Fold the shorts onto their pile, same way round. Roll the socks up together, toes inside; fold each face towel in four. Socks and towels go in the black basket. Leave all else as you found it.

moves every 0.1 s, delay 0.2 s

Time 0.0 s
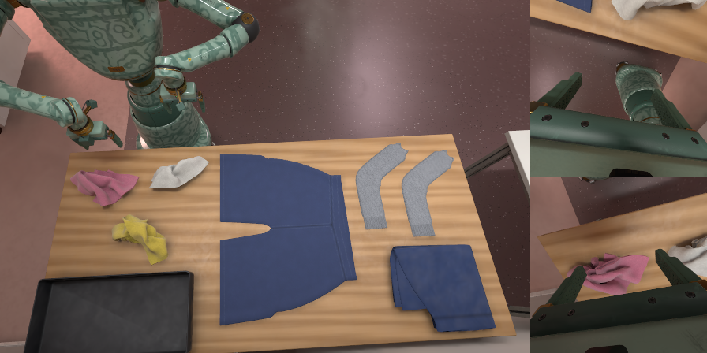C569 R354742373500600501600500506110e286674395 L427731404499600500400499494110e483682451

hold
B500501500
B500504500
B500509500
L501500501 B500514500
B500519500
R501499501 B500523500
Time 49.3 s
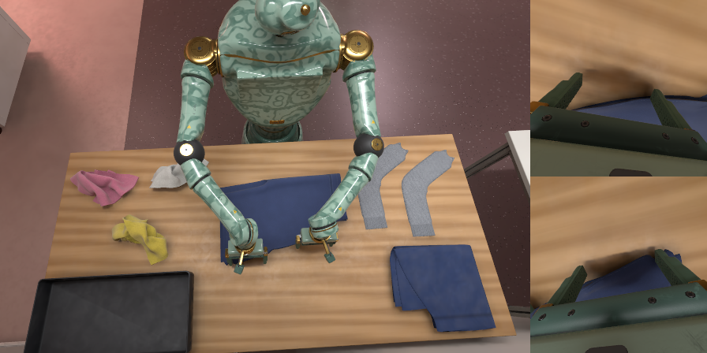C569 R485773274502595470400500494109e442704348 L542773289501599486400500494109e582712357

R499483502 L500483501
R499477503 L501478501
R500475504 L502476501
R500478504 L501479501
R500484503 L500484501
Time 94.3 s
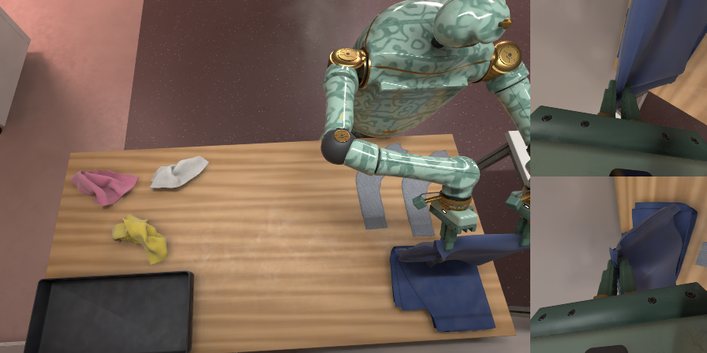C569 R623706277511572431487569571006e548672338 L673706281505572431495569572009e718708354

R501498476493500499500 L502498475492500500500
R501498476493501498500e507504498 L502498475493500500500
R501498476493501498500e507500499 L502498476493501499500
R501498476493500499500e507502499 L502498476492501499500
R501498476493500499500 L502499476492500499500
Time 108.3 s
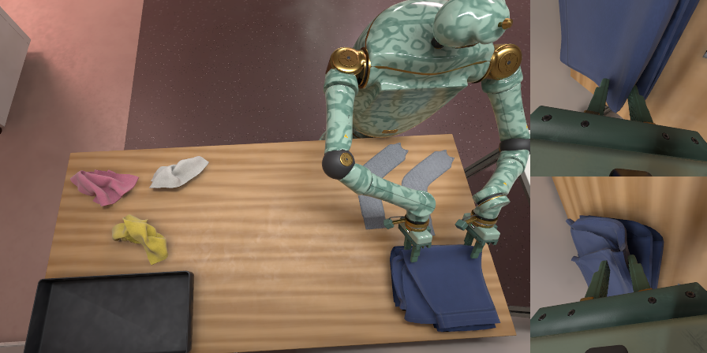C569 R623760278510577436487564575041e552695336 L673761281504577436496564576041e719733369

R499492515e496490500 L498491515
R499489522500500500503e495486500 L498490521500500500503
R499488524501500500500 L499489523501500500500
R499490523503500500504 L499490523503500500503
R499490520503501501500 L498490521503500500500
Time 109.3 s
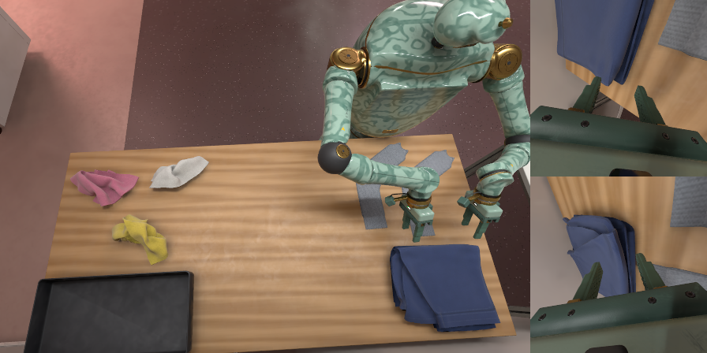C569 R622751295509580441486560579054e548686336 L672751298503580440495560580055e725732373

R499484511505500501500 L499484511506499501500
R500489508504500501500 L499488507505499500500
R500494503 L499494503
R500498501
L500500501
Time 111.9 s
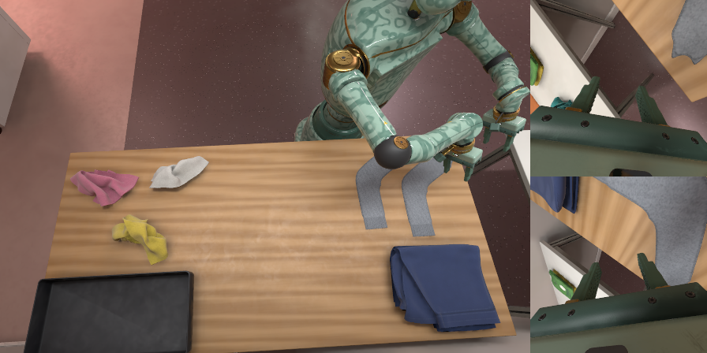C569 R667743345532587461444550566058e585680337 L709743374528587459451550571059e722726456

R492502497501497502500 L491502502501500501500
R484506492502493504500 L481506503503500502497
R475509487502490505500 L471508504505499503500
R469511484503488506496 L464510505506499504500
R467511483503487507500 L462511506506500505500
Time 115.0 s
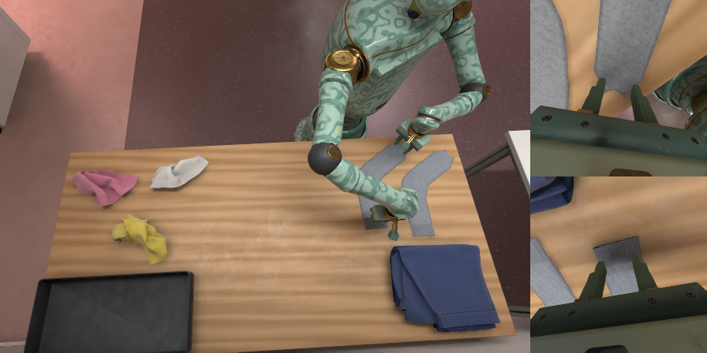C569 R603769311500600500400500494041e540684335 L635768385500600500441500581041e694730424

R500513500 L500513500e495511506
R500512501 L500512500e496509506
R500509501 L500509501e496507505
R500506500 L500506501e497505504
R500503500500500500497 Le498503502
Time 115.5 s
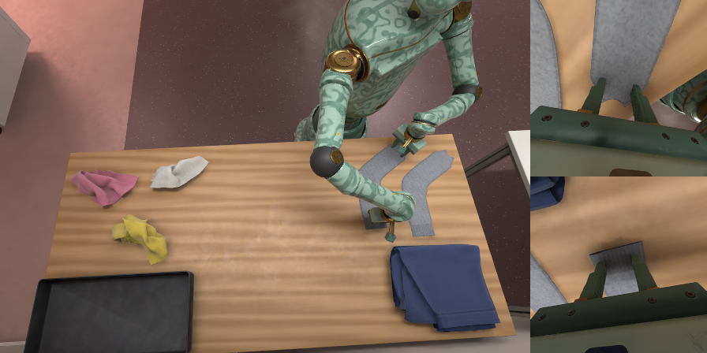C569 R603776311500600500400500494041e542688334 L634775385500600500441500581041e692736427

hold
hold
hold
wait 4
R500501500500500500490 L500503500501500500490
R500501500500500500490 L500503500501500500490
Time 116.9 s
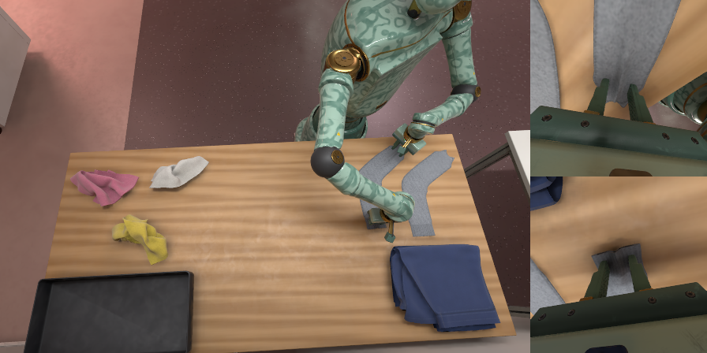C569 R603776311500600500400500494030e543688334 L634776385500600500441500581021e691737428

hold
R499501501500500500490 L500503500501500500490
R499501501500500500490 L500503500501500500490
R500502500
hold
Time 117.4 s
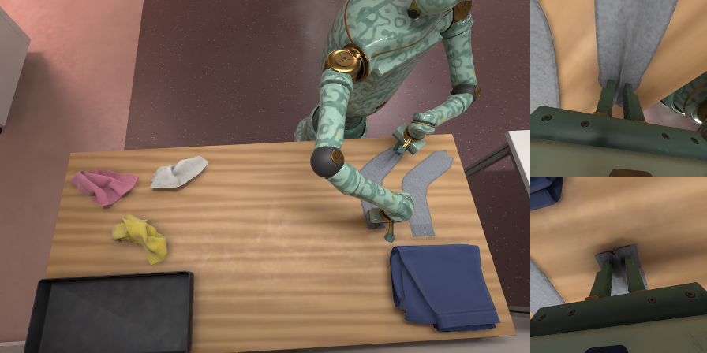C569 R603776311500600500400500494022e543688334 L634776385500600500441500581014e691737428

R500501500500500500495
R499501500500500500504
R499502500500500500493 L500503501500500499493
R500502501500500500492 L500503501500500499493
R500501501500500500504 L500503500500500500504
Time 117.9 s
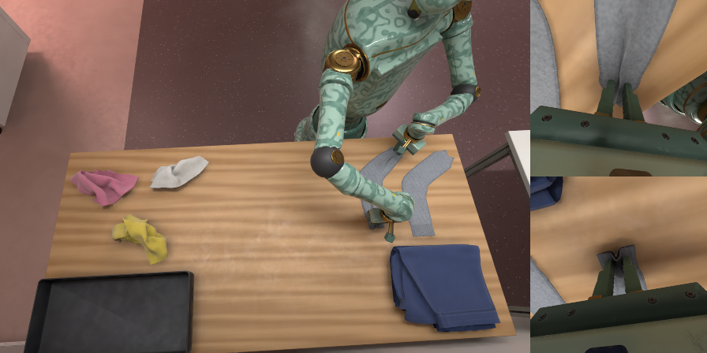C569 R603776311500600500400500494013e543688334 L634776385500600500441500581013e691737428

hold
hold
R499502500500500500495 L500503501501500500495
hold
hold
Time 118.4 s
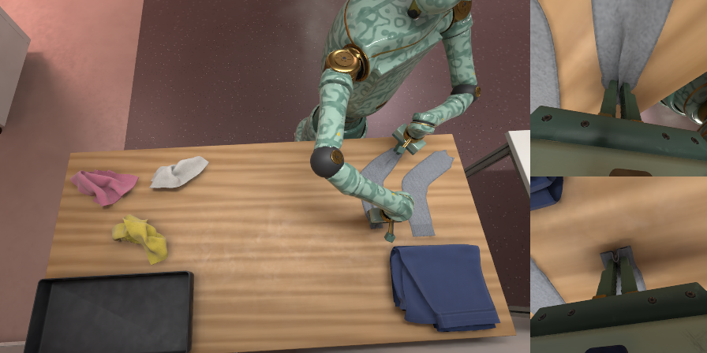C569 R604776311500600500400500494005e543688334 L634776385500600499441500581008e691737428

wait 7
R499495500 L501497500
R500488500 L501489500
R501479500 L500479500
R501473501 L500472501
R501471501 L501470501e508477487
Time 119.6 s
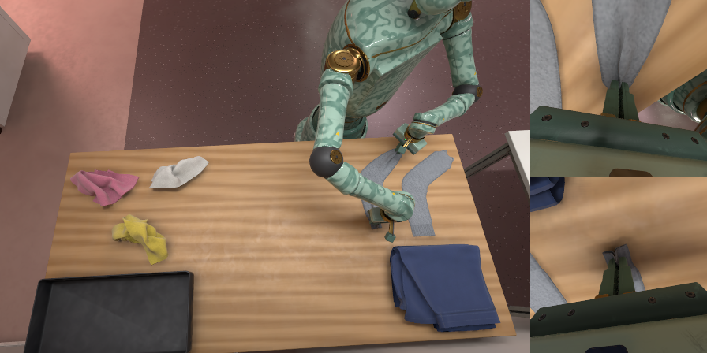C569 R603774311500600500400500494004e542687334 L634774385500600500441500581004e692735427

R501471501e498483501 L502471500500499500500e507477489
R502471501 L503471500e508475489
R504470501 L504469501e510472490
R506470503 L507468502e512472492
R509468503 L511467501
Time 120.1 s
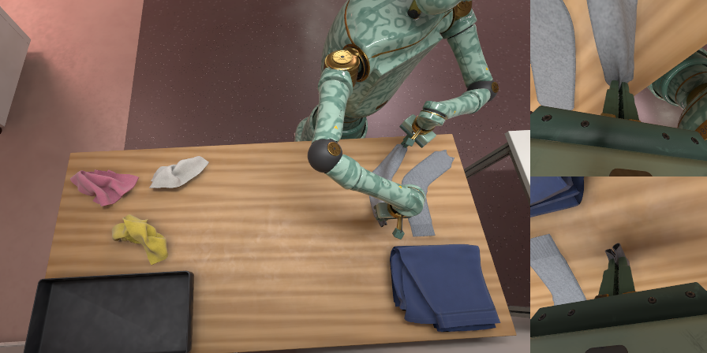C569 R604759311501600500400500494004e540679335 L635759385500600500440500580004e697722420

R512472504 L514473502
R514478503 L516479503
R515489503 L519488503
R518496503 L522496502
R522500504 L526500502e516505516
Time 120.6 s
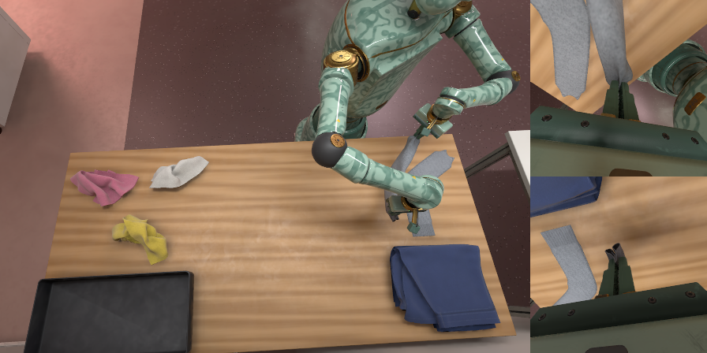C569 R609745313500600500400500494004e542673336 L642744386500600500440500580004e704708418

R525500504 L528501503500500500500
R522500503 L524501503
R516500502 L518501502
R507500501 L509500501
hold
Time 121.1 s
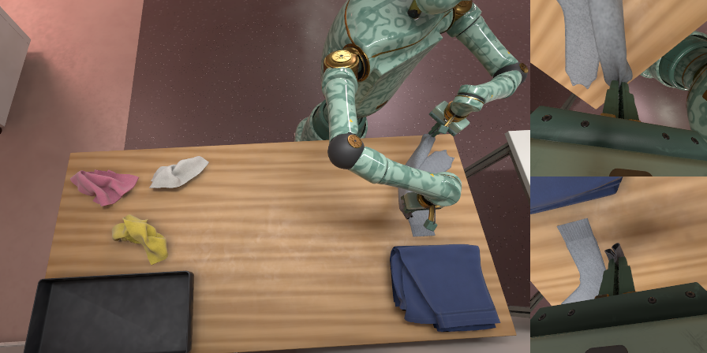C569 R620744314500600500400500494004e553672334 L654743387500600500440500580004e712709426

hold
R500499500
L500499500
hold
hold
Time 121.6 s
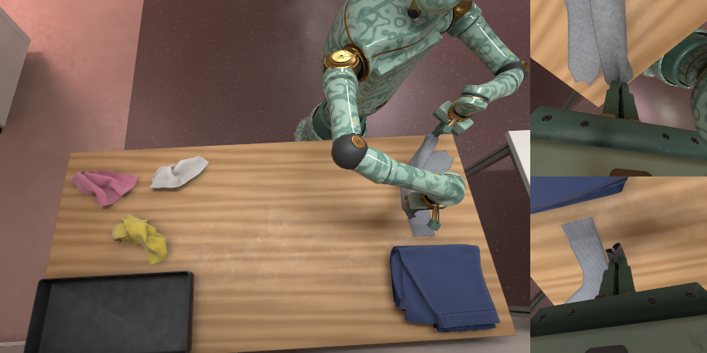C569 R623744314500600500400500494004e554672334 L657743387500600500441500580004e714709428

hold
hold
hold
R500501501 L500501501
R502505500 L502505500
R504509498 L505510498
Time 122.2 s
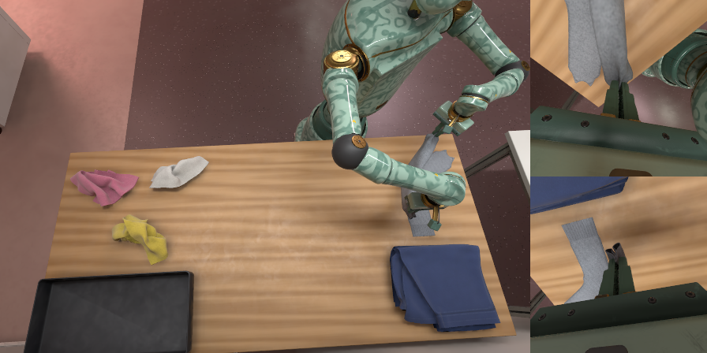C569 R623744314500600500400500494004e554672334 L657743387500600500441500580004e714709428

R507515497 L508515496
R509518496 L509518496
R510519496 L511520496
R511519495 L512520495
R512519495 L512519495
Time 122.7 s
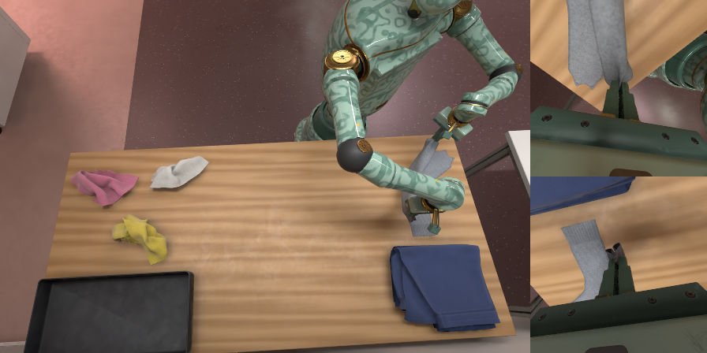C569 R626751313500600500400500494004e558676333 L661750385500600500441500580004e714715430

R512518495 L513518495e500513508
R513517495 L513517494
R514516494 L514517494
R514515493 L515516494
R515515493 L516516494
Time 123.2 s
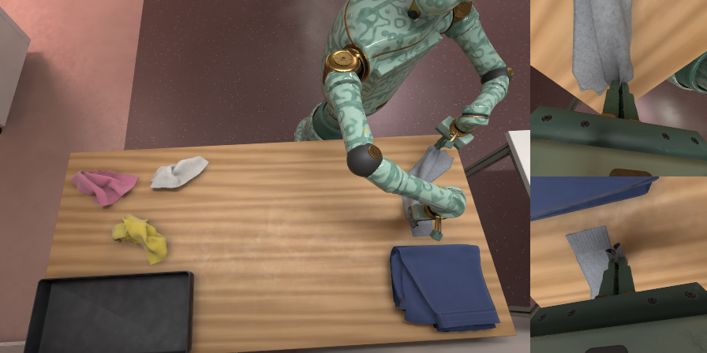C569 R633761310500600500400500494004e567683333 L667761382500600500441500580004e713723435

R516516494 L516515494
R516516494 L516515494
R515515493 L515516494
R514515493 L514516494e492513506
R511513495 L510513496e492511505
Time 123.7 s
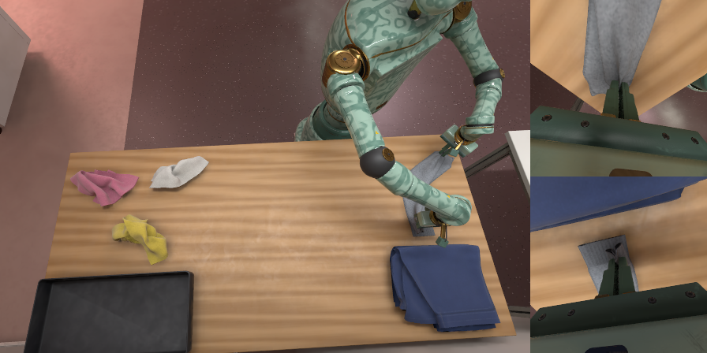C569 R640769307500600500400500494004e578690335 L675768379500600500440500580004e712730440

R508509497 L507509497e495507503
L503504499
L501501500
hold
hold
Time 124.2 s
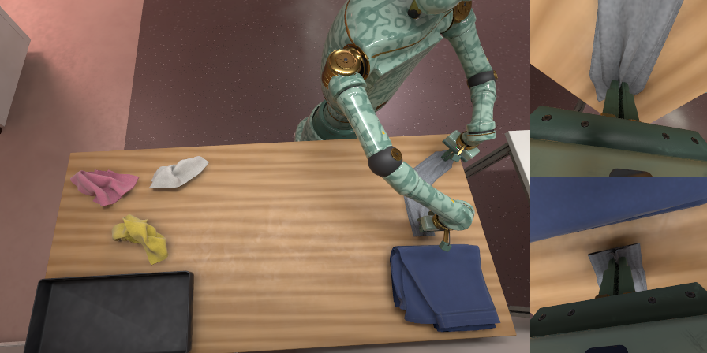C569 R646775304500600500400500494004e586695338 L680775376500600500440500580004e709735442

hold
R500500500500500500510 L500500500500500500510
R500500500500500500507 L500500500500500500507
hold
hold
hold
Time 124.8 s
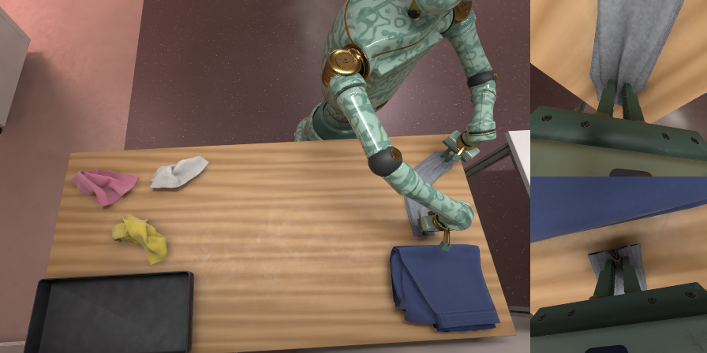C569 R646775304500600500400500494011e586695338 L680775376500600500440500580011e709735442

hold
R500500501500500500511 L499499501500500500511
L499500501
hold
L500500500
R499499500500500500511 L500499500500500500511
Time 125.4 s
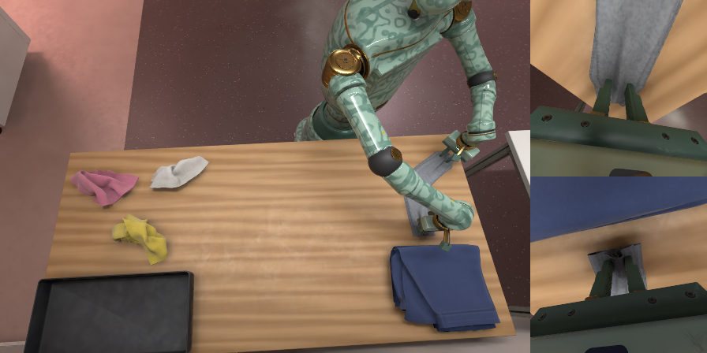C569 R646775304500600500400500494022e586695338 L680775376500600500440500580022e709735442

hold
hold
hold
R500500500500500500511 L500500501500500500511
hold
hold
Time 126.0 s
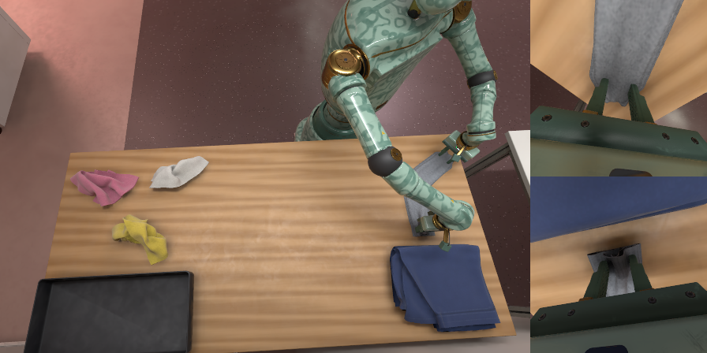C569 R646775304500600500400500494033e586695338 L680775376500600500440500580033e709735442

L500500500
hold
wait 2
R500489501500500500503 L499490500500500500503
R500480501500500500506 L499479500500500500507
R499475501 L500471501
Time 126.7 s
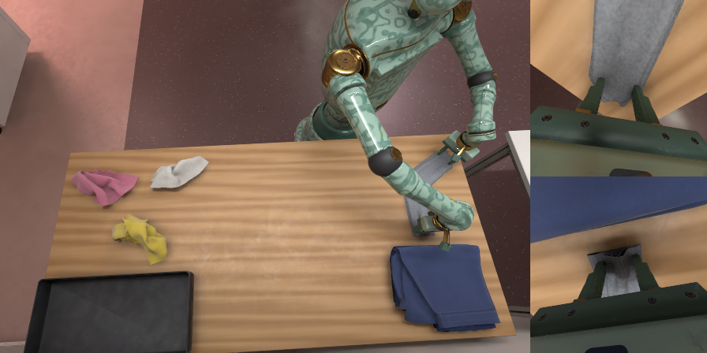C569 R646775304500600500400500494046e586695338 L680775376500600500440500580044e709735442

R500476502500499500500 L501467501
R503482507500496500500 L506467503500498500500
R506490514500494500500 L513469507500497500504e516478502
R510494522500493500500 L521472512500497500500
R514495530500492500500 L528474516500497500500
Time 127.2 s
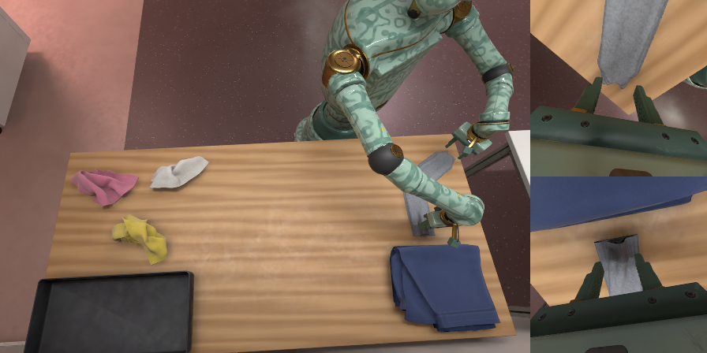C569 R646764306500600500400500490050e584688337 L682759377500600499439501579055e715724439

R517495536500492500500 L533476519501496500500
R519496540500493500503 L535477520501496500504
R519497542501493500500 L533478521500497501500e518484526
R519498542501493500500 L531479522500497501500e515486526
R518498540500493500500 L527481520500497500500e512485522
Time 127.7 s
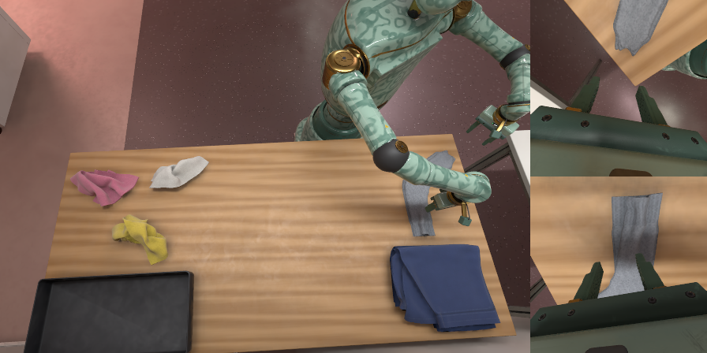C569 R654762322500600499402500478053e586685337 L696747385500600500435500576059e726712448

R517499538500492500500 L522481519500497499504e511482521
R516500535500492500500 L517482518501497500500e510481520
R516501535500491500500 L515482518501497500500
R517502535501491500500 L514483518500497500500
R517503535501491500500 L513484518500497500504
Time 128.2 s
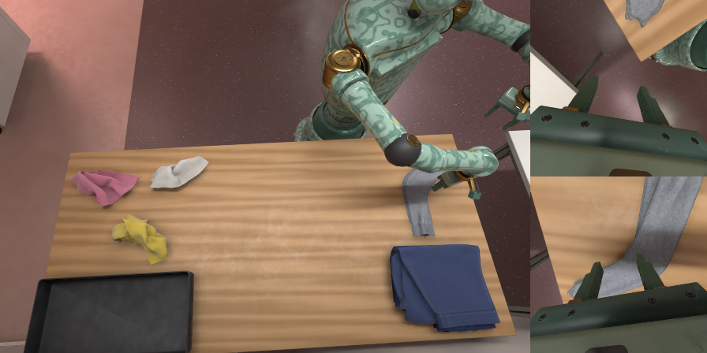C569 R664762344500600499407500463053e594684341 L711736397500600500430500572063e733704461

R516503535500491500500 L512485518
R516504536500491500500 L511486518501498500500
R516506536500492500500 L509486518500497500500
R516506534500492499500 L507487518500497500503e503485519
R513505528500493499500 L504490514
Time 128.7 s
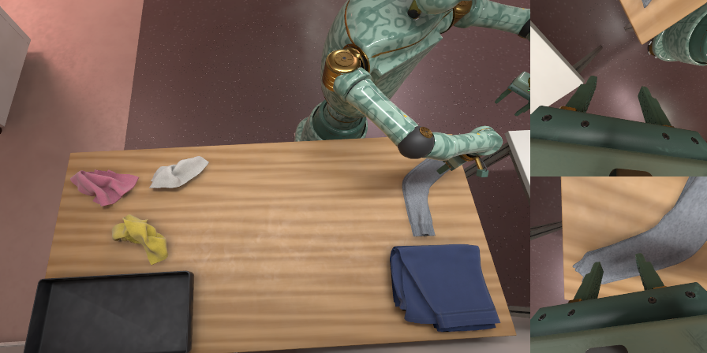C569 R673764363500600500415500448053e605685348 L717728406500600500427500568067e736697472

R509503520500495500500 L502493510
R504502510 L500497505
hold
L499500500500499500500
hold
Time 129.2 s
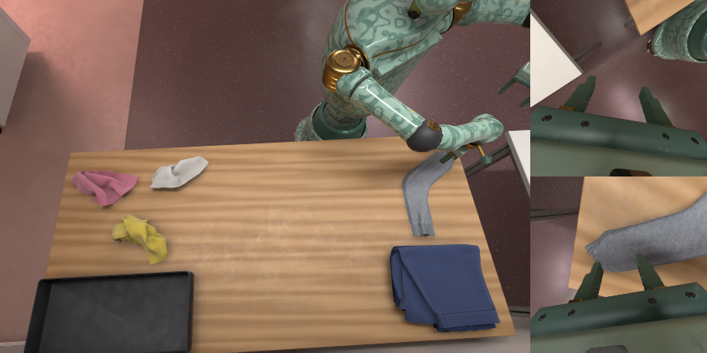C569 R678766374500600500420499441053e612688354 L719724412500600500426500567070e737692479

hold
R501502501
R501505502
R502508503500501500500
R502510502
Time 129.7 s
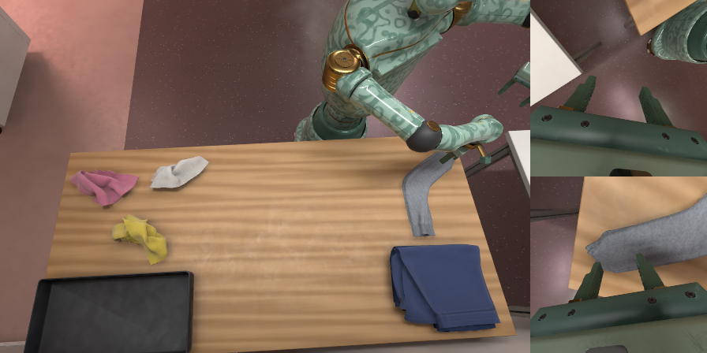C569 R678767374500600500419500441053e612688354 L719724412500600500425500566070e737692479

R502511502500501500500
R501512502500501499500
R500512501500501499500
R500511500
R500509500
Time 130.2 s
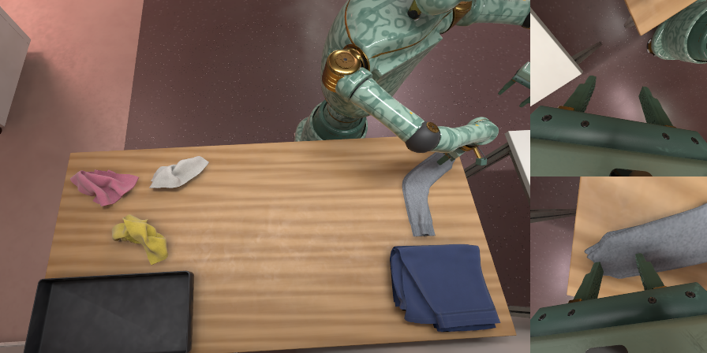C569 R679773375500600500418500442053e614692355 L719724412500600500425500566070e737692479

R499506500500500500497
R499503500
hold
hold
hold
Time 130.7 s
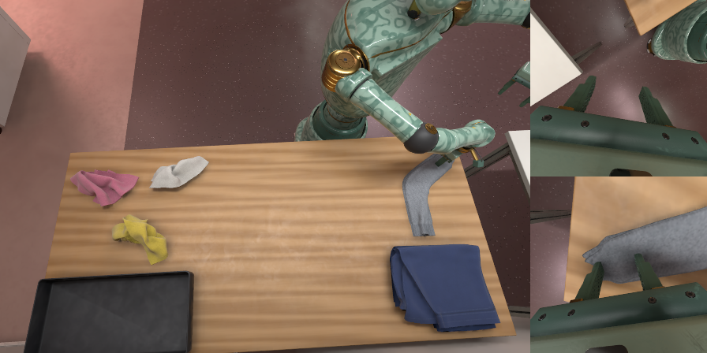C569 R679776375500600500418500443050e614694356 L719724412500600500425500566070e737692479

hold
R500502500500500500490
R500502500500500500490
hold
R499502501500500500503
R499502501500500500494
R499502500500500500490
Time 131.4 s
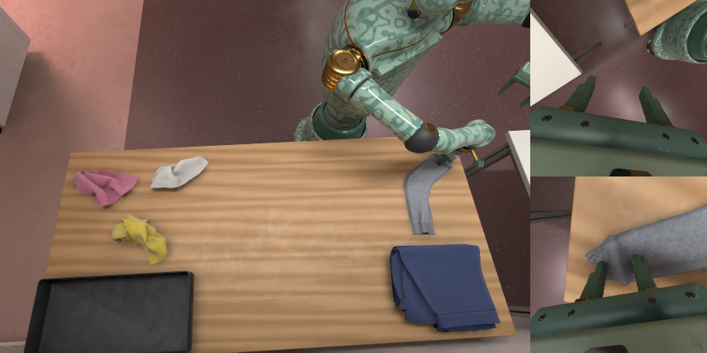C569 R679776375500600500418500443040e614694356 L719724412500600500425500566070e737692479

hold
R499502500501500500503
R500502500501500500494
hold
hold
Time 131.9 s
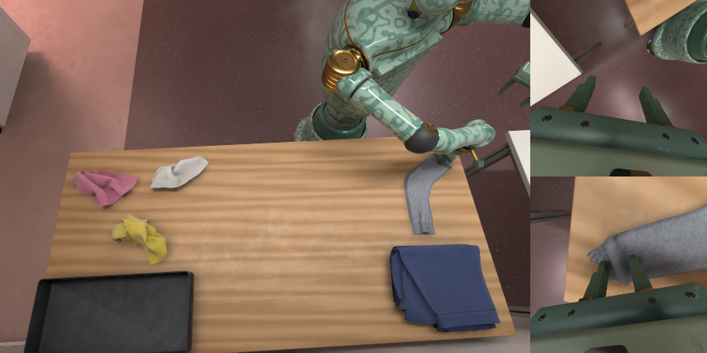C569 R679776375500600500418500443033e614694356 L719724412500600500425500566070e737692479

hold
R499502500500500500492
hold
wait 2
R499502500500500500492
hold
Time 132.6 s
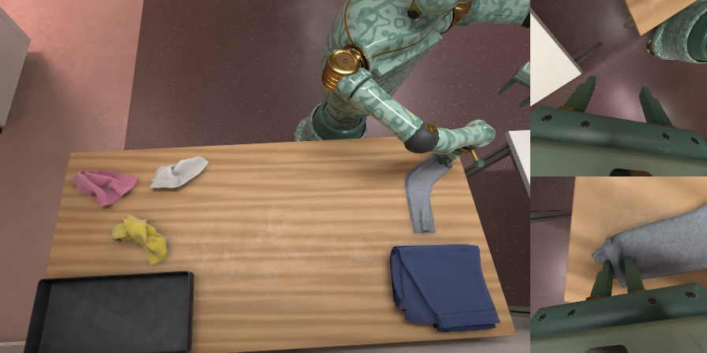C569 R679776375500600500418500443020e614694356 L719724412500600500425500566070e737692479

hold
hold
R499502501500500500495
hold
hold
hold
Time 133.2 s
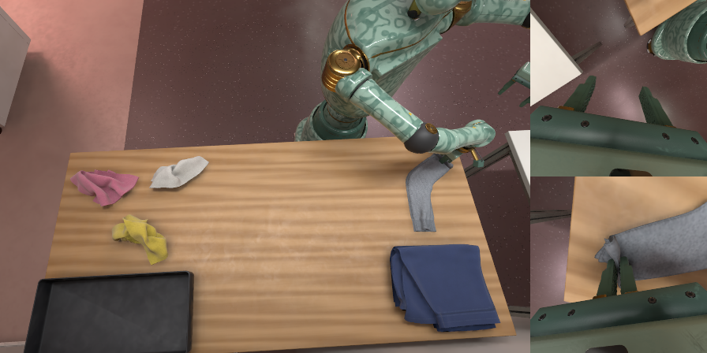C569 R679776375500600500418500443007e614694356 L719724412500600500425500566070e737692479

hold
R500503500
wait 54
R497495498
R494486496
R491476493 L500499500
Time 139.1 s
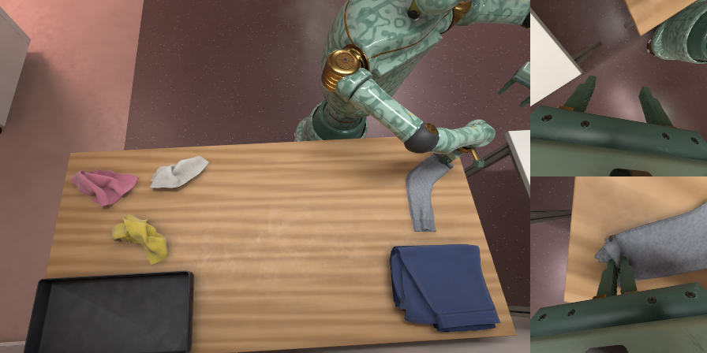C569 R679776375500600500418500443007e614694356 L719724412500600500425500566070e737692479

R488469492
R488466490
R487466489500499500500
R487467489500496500500
R486467489500493501500
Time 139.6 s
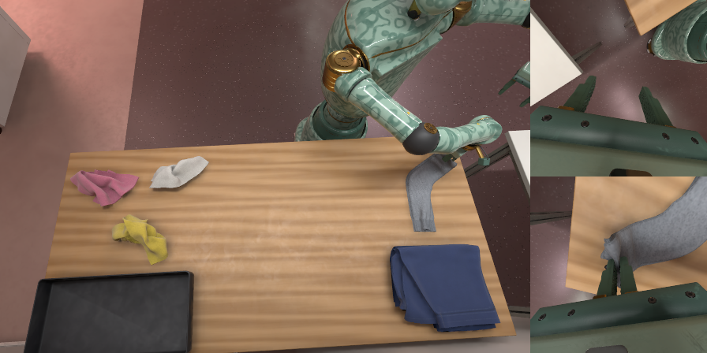C569 R675763371500600500418500443007e609685350 L719724411500600500425500566070e737692479

R485466488500491501500
R483466487500490501500
R484467487500490500500
R485467487500491500500
R486468487500491501500
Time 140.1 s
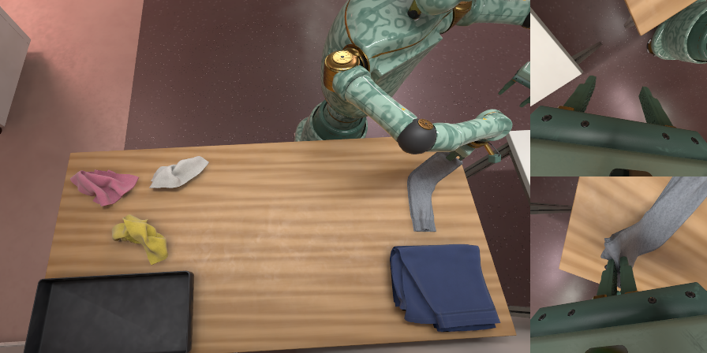C569 R667746364500600499426500433007e599673345 L719724411500600500425500566070e737692479

R488469487500491501500
R491470488500490501500
R494470489500488500500
R495471490500485500500
R496471490500483501500
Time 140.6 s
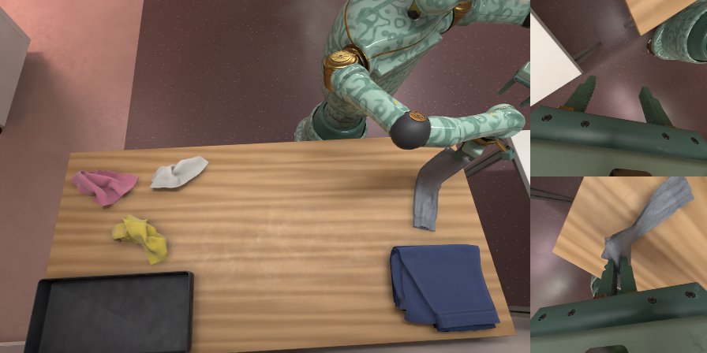C569 R660727357500600500441500419007e590662343 L719724411500600500425500566070e737692479

R497472490500482501500
R498472489500482500500
R497473490500482500500
R497474491500481500500
R498475491499481500500
